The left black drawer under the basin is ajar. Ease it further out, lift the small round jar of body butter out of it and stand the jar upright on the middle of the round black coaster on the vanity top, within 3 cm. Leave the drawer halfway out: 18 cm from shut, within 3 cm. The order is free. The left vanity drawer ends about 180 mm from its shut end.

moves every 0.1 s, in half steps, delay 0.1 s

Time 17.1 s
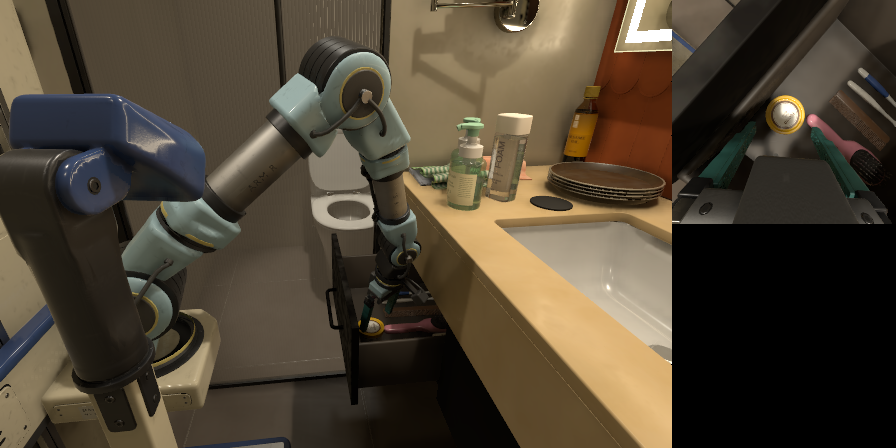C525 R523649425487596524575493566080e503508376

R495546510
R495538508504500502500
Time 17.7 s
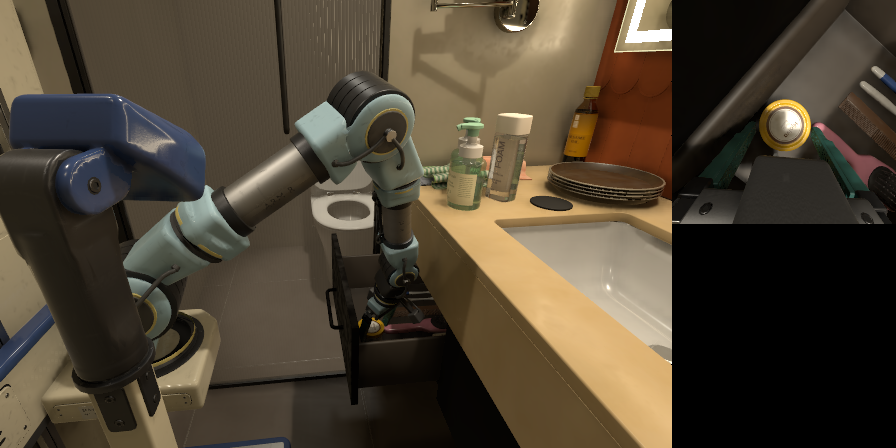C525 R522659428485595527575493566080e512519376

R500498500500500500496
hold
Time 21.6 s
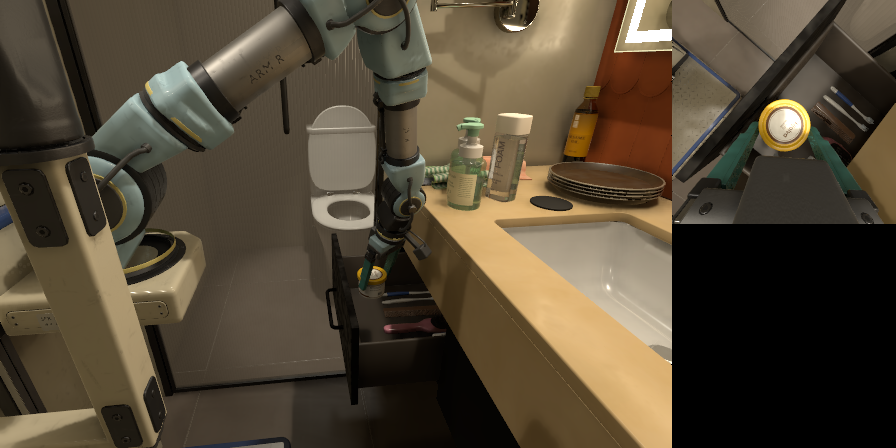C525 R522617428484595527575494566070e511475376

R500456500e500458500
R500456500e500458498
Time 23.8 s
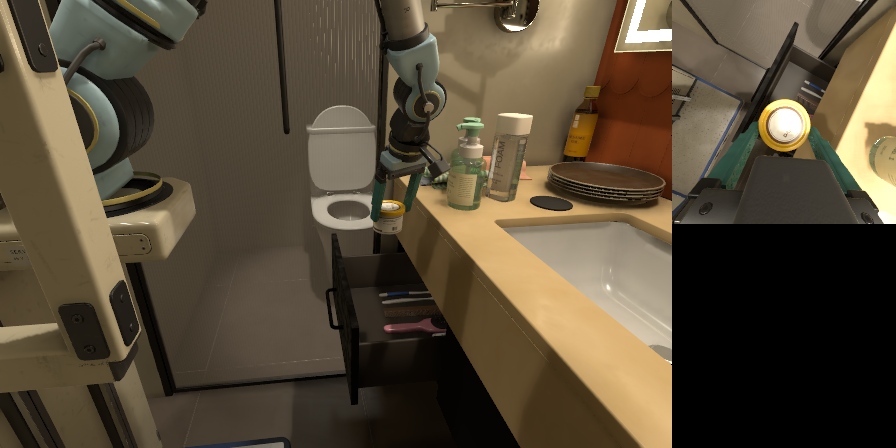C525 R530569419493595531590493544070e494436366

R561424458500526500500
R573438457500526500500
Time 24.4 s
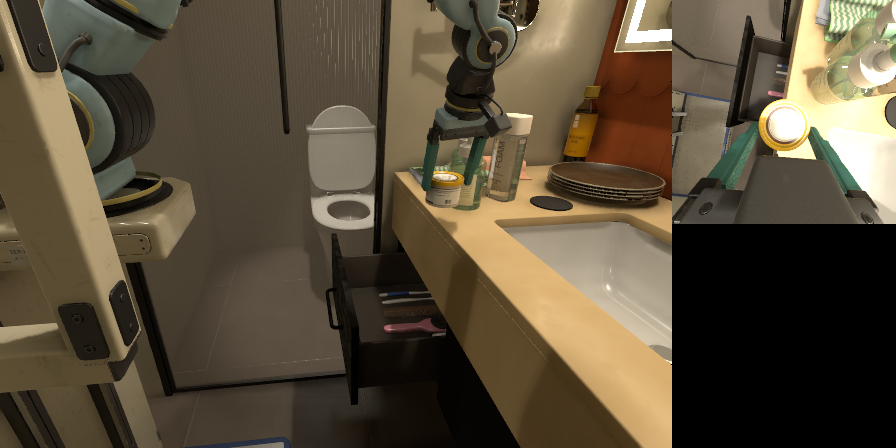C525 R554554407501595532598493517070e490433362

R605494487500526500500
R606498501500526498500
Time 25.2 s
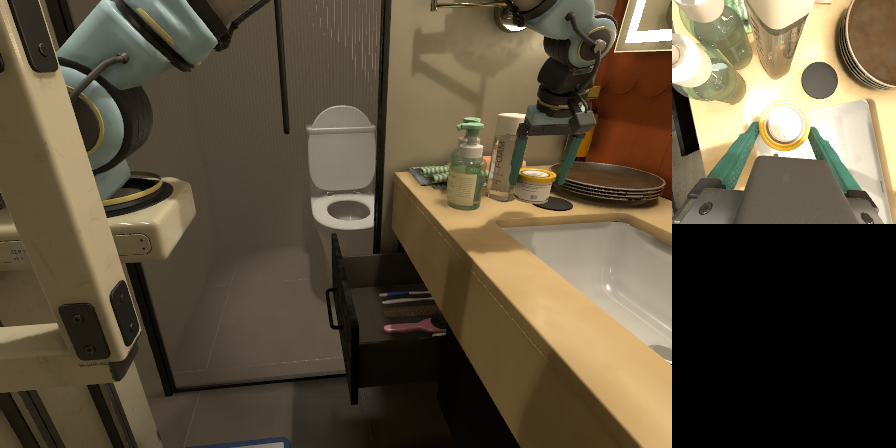C525 R600555416513595528597494477070e512460375

R576506555500520498500
R566504555500520498500
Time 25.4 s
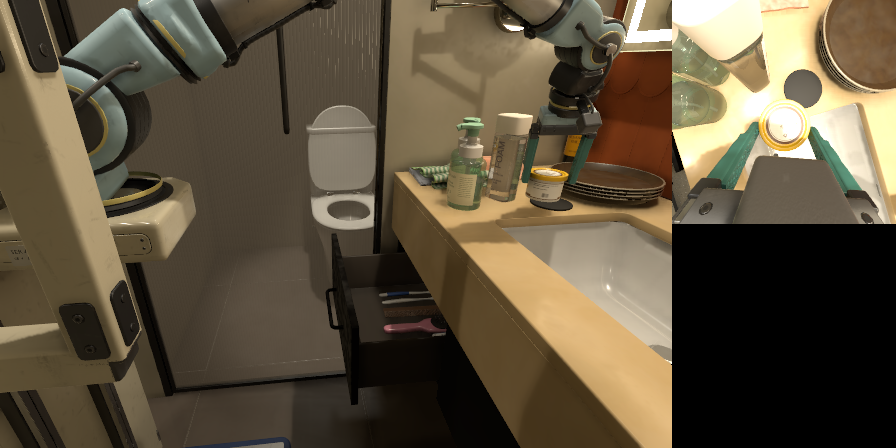C525 R608556422515595527595494470070e517469380

R555502550500518498500
R541500541502512498500
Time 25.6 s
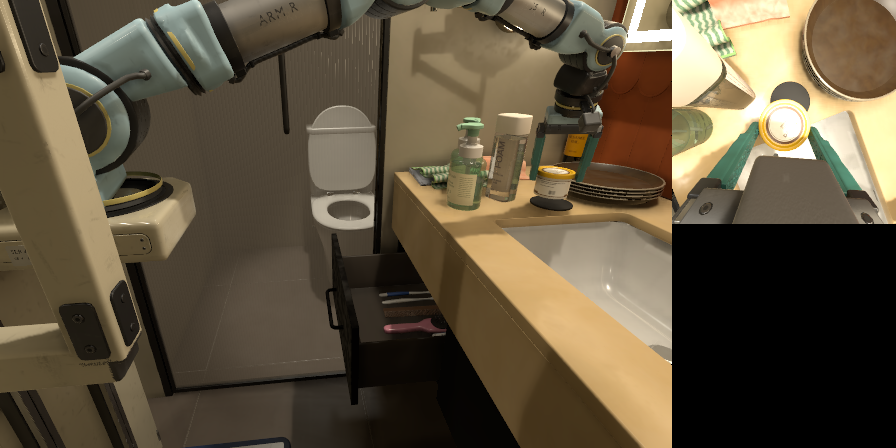C525 R615557427516595525593494463070e520480384

R528498530502508498500
R515498515
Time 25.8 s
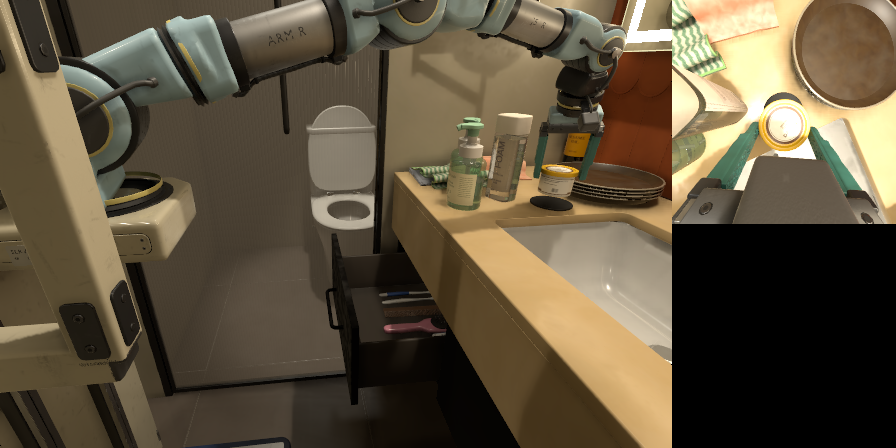C525 R618557431518595525592494460070e522487386

R504496506500502498500
hold
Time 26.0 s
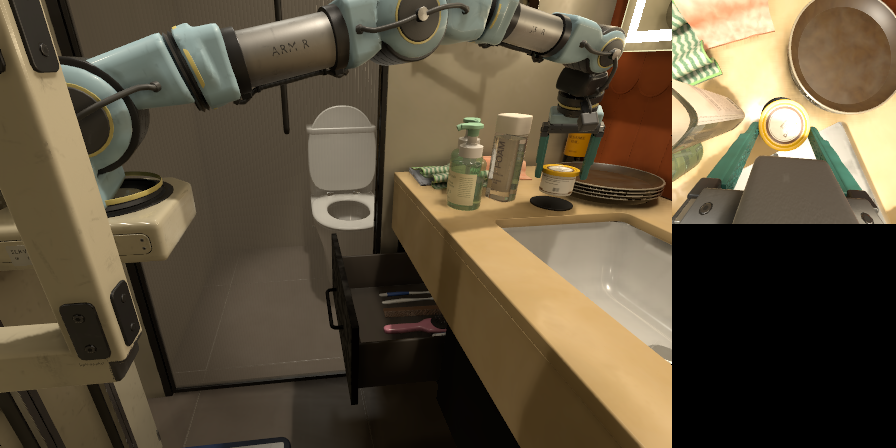C525 R618557432518595525591493460070e522489386

hold
hold
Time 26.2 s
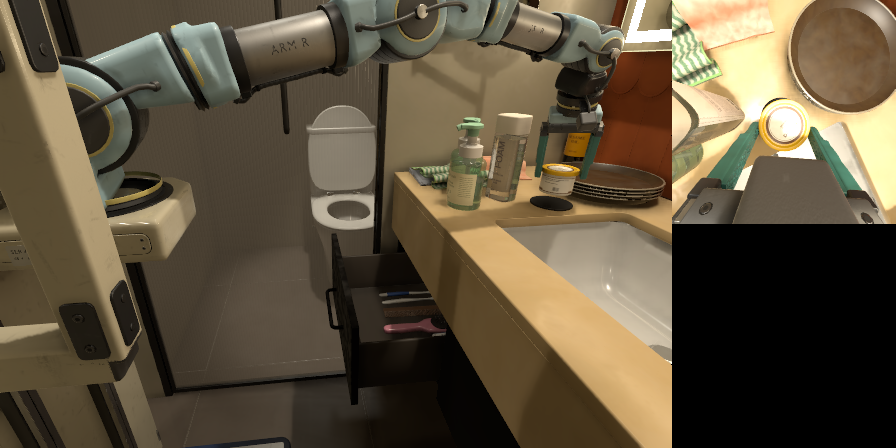C525 R618557432518595525591493460070e522488387

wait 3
R498494498
hold
hold
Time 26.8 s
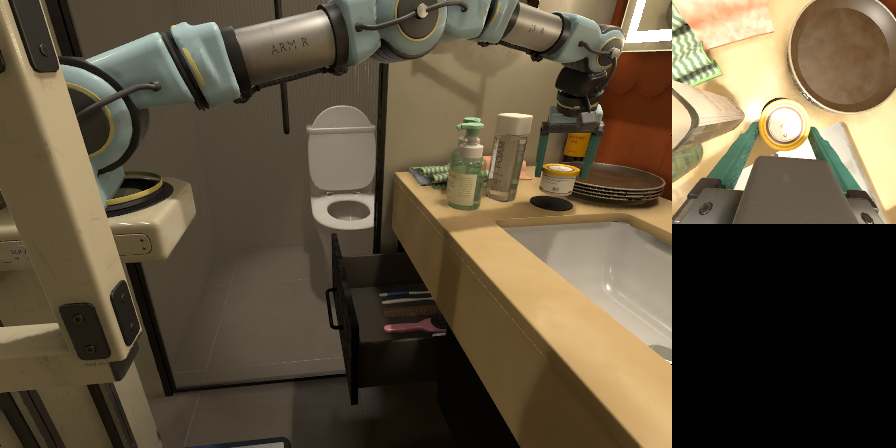C525 R618557431519595525591493460070e522488386

hold
R500510500
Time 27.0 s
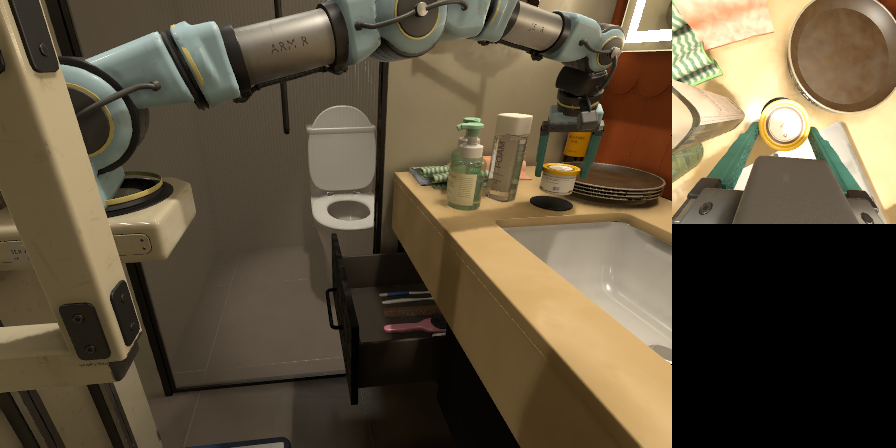C525 R618557431518595525591493460070e522488386

R500524502
R500528502
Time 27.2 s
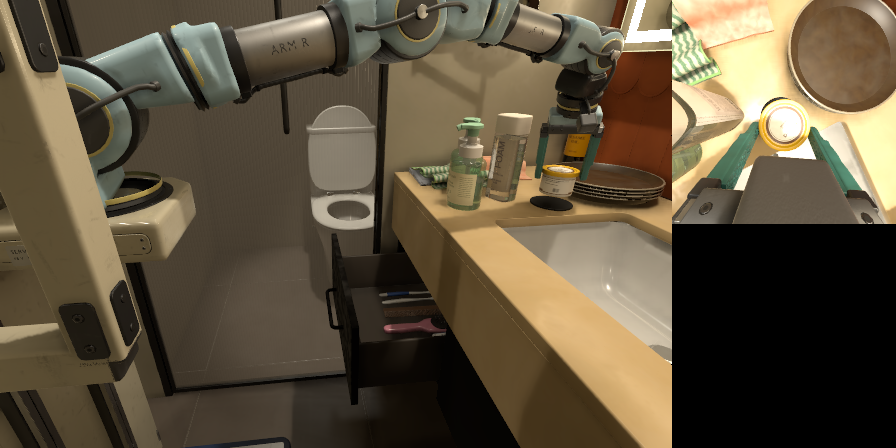C525 R619560432518595525591493460070e522489387

R500524502
R500522500
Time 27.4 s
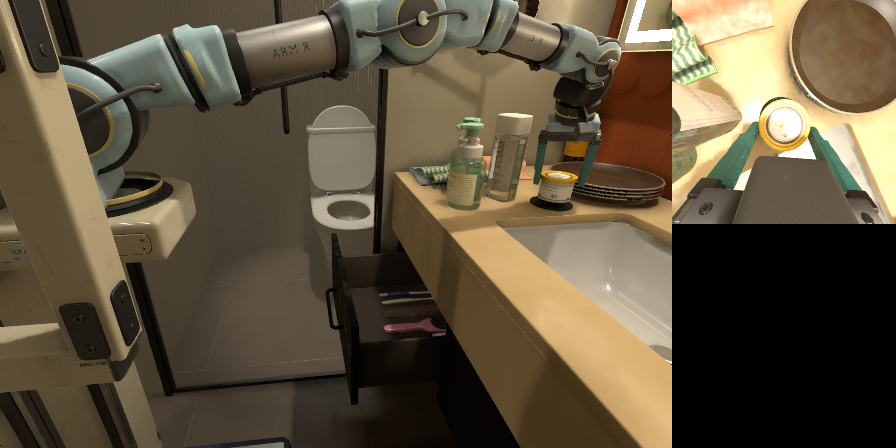C525 R619563432518595525591493460070e522491387

R498518500
R498508500
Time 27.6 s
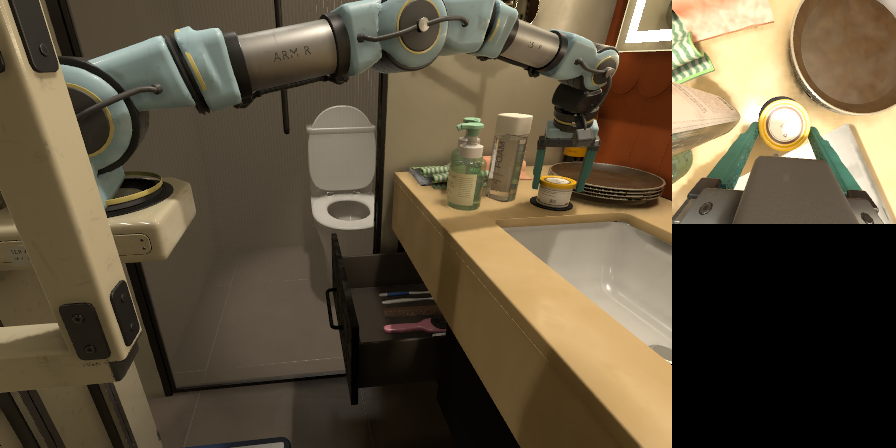C525 R619564432519595526591493460070e523491387

hold
hold
R498510500500500500510
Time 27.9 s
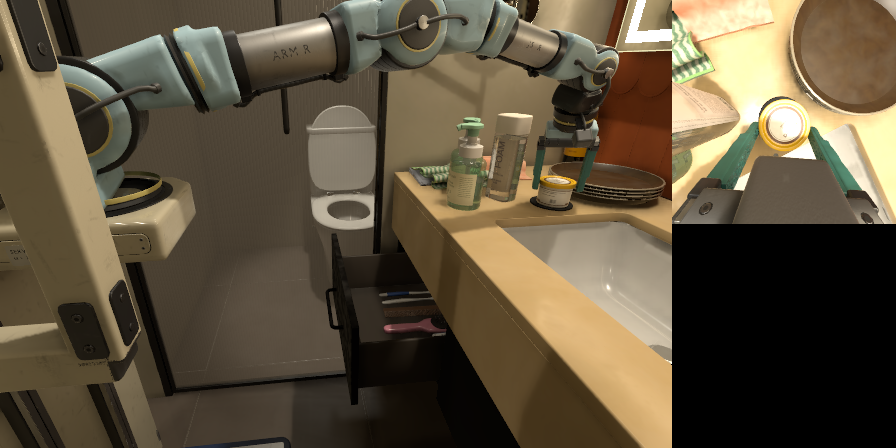C525 R619564432519595526591493460070e523491387

hold
hold
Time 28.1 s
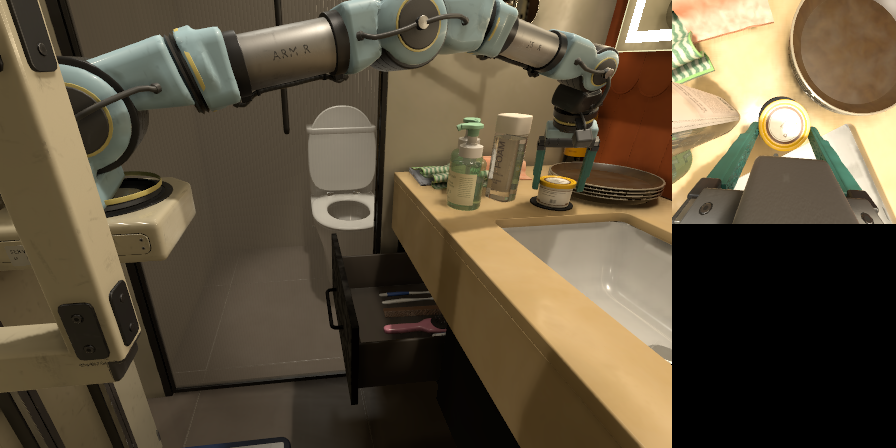C525 R619565432519595526591493460075e523492387

hold
R496484496
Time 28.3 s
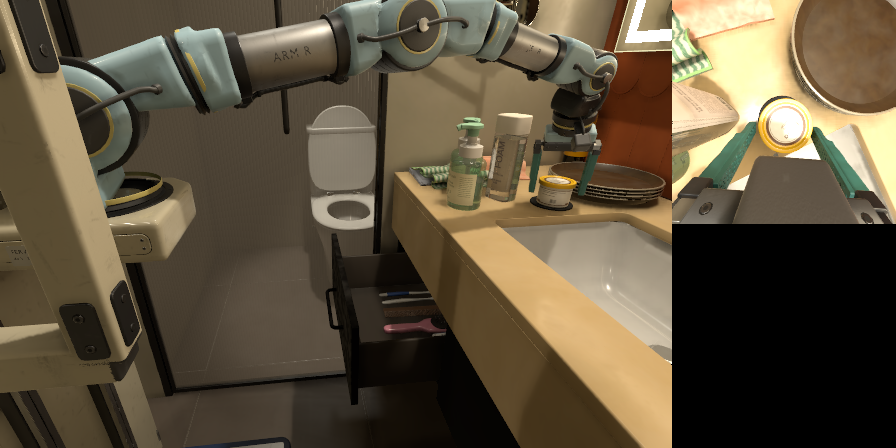C525 R619566432519595526591493460080e523492387

R493464491
R487442483
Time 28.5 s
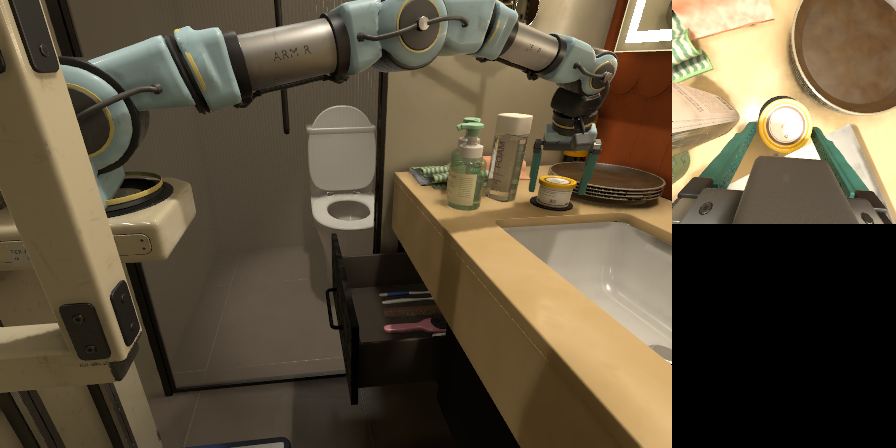C525 R618564432519595526591493460080e522488386

R480430477
R474422468
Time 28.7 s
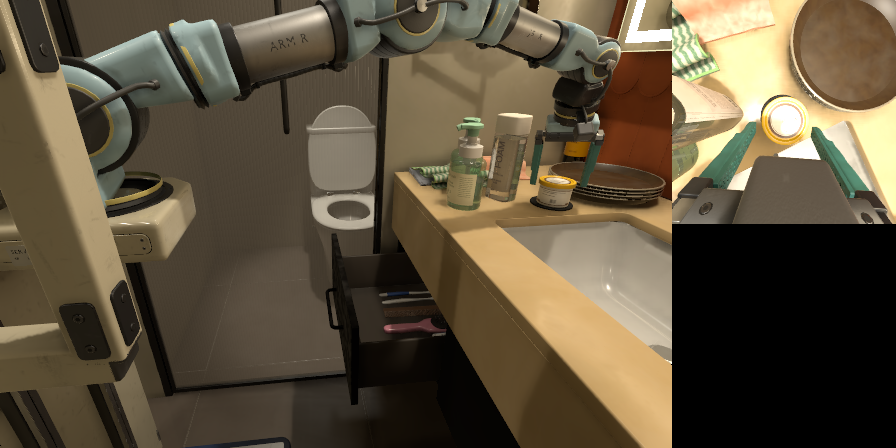C525 R617557430519595526591493460080e520480385

R467420462
R465430461e465420486
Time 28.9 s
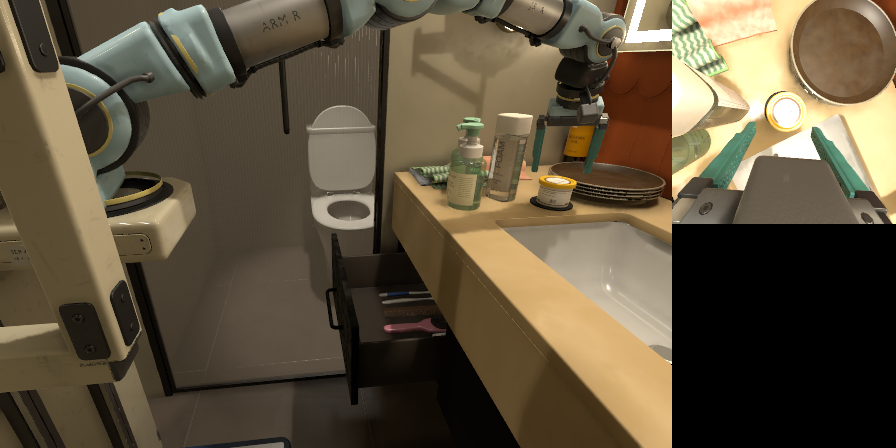C525 R614549426519595526591493459080e516470382

R470446470e471440490
R481468481
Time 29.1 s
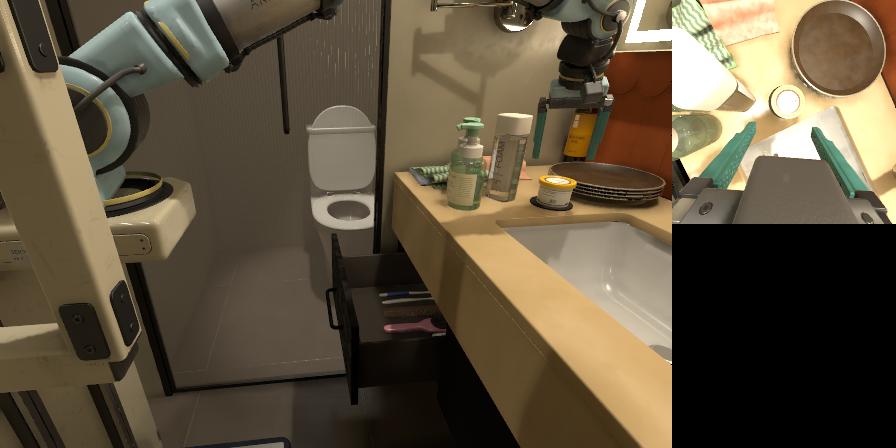C525 R610542422519595526591493460080e513463381

hold
R498496500
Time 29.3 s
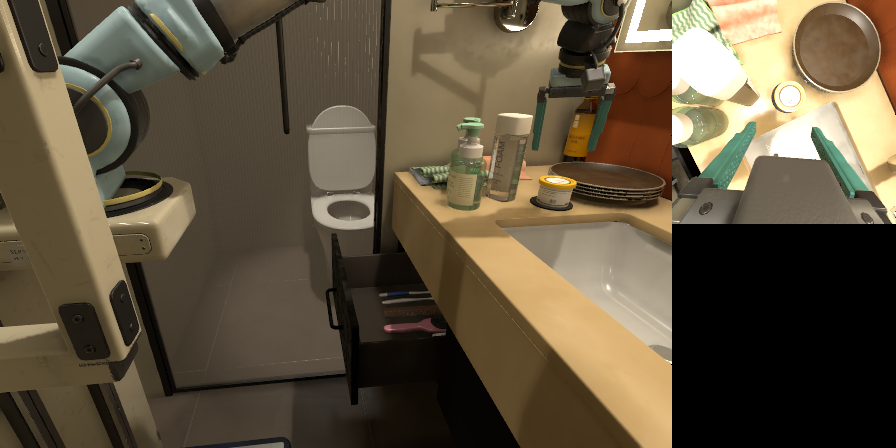C525 R609539420519595526591493460080e512461380

hold
hold
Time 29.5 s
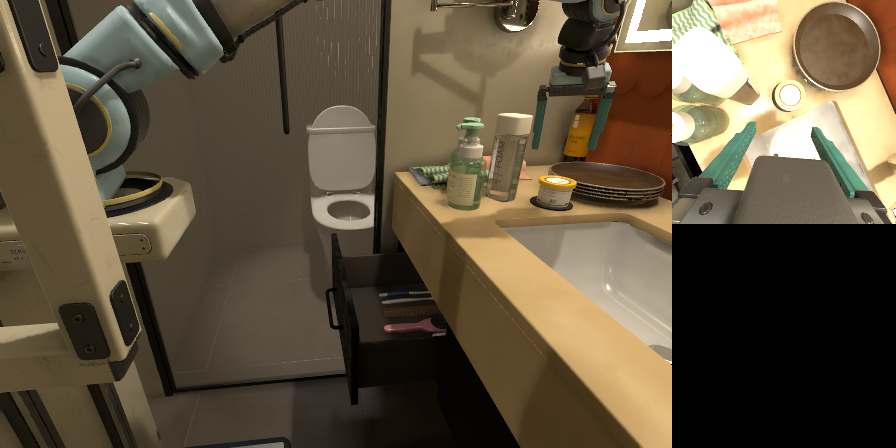C525 R609539420519595526591493460080e512461380

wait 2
R498500500
hold
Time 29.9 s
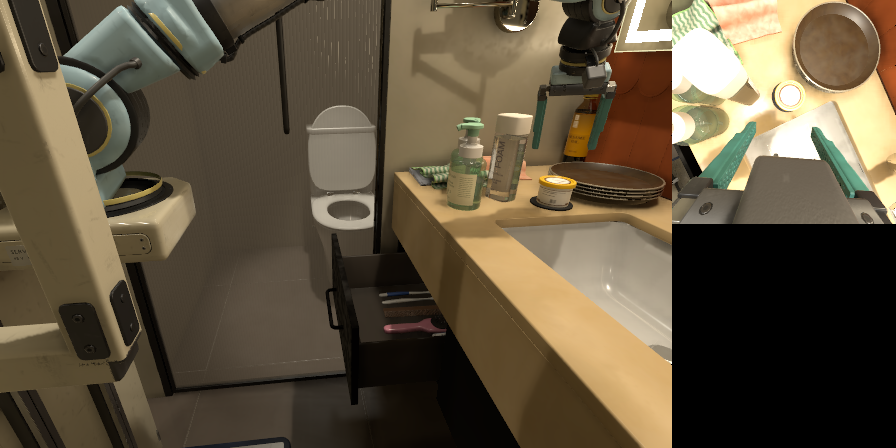C525 R609539420519595526591493460080e512461381

hold
hold
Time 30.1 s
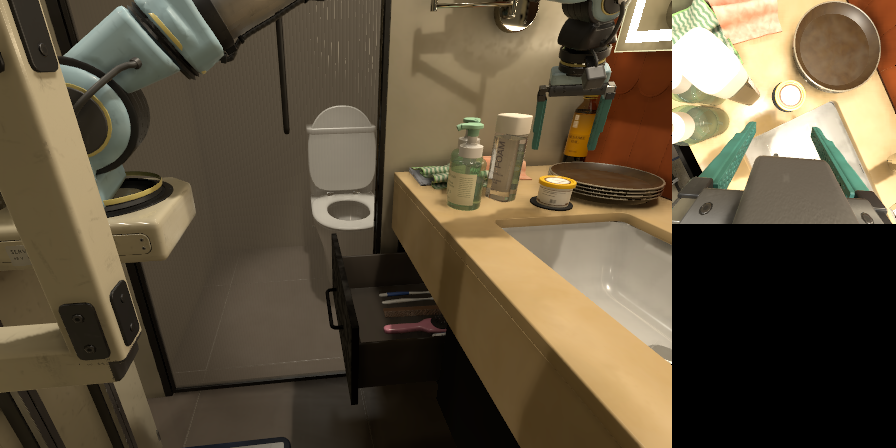C525 R609539420519595526591493460080e512461381

hold
hold
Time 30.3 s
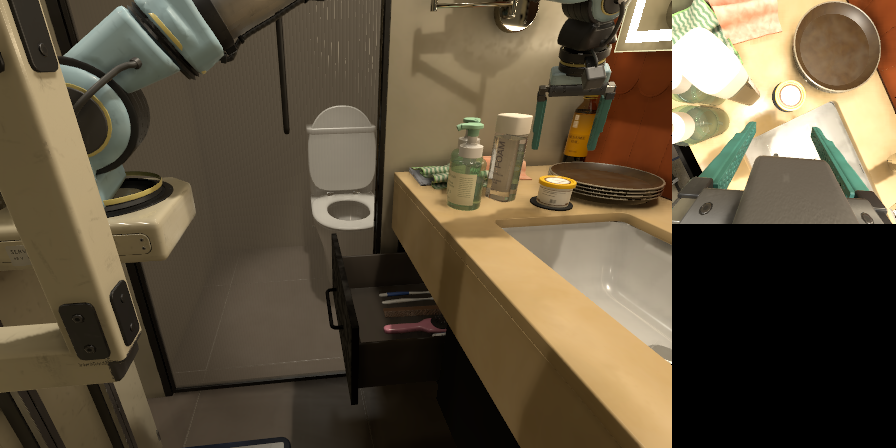C525 R609539420519595526591493460080e512461381

hold
hold
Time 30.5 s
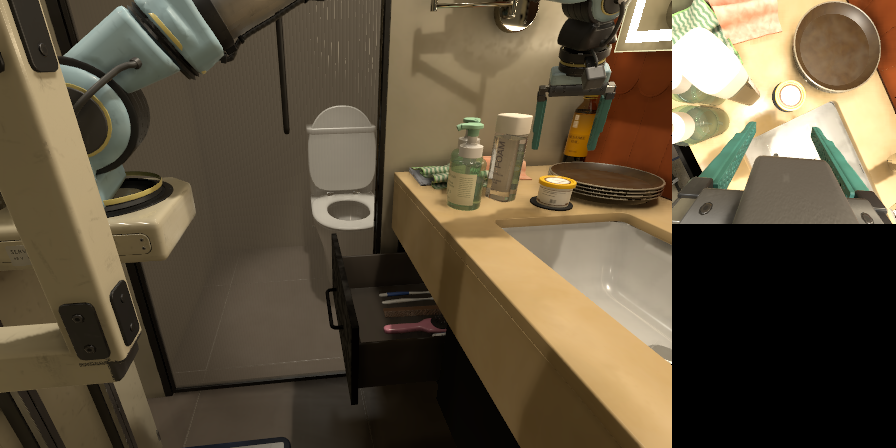C525 R609539420519595526591493460080e512461381

hold
hold
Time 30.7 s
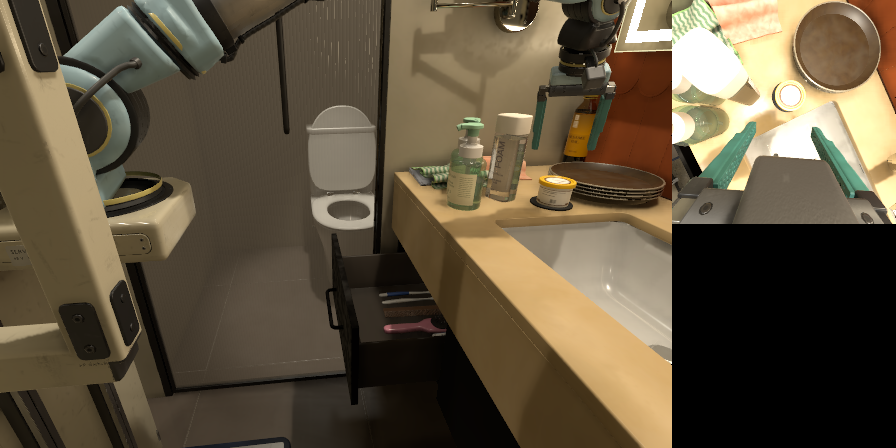C525 R609539420519595526591493460080e512461381

done
